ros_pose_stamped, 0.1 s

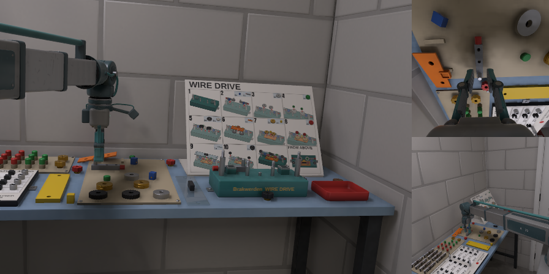R 767 -251 43, -1 0 -100, -100 -1 1, 27. Base. Camera -416 -306 331, 96 -20 -19, -19 -98 6
pose: {position: {x: 0.7674, y: -0.2507, z: 0.0433}, orientation: {x: 0.709, y: -0.705, z: -0.002, w: 0.002}}
gripper: {position: 0.0274}
base: {forward: 0.0000, left: 0.0000, turn_left: 0.000}

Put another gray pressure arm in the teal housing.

pose: {position: {x: 0.7681, y: -0.2499, z: 0.0274}, orientation: {x: 0.706, y: -0.708, z: 0.002, w: 0.002}}
